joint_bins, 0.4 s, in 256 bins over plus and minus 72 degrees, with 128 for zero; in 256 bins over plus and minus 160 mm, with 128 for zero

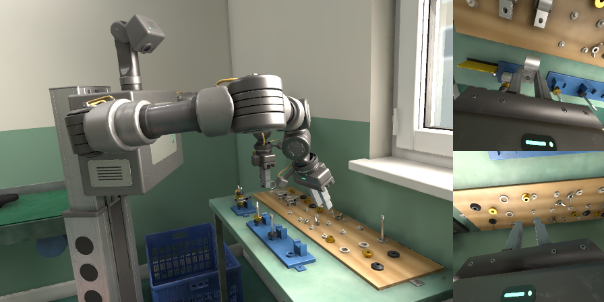R joints 96 14 -102 95 -61 -12 133, 597 -26 125, 35 26 -90, -60 80 0, 25. L joints 105 36 -114 128 -72 1 26, 422 242 104, 0 1 -100, 45 -89 -1, 24. Torso joints 675. Base. Camera 481 -899 455, -17 97 -19, 98 16 -7

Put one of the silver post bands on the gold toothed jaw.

124 122 123 90 142 143 100 59 126 102 135 125 129 130 152 0 127 128 128 128
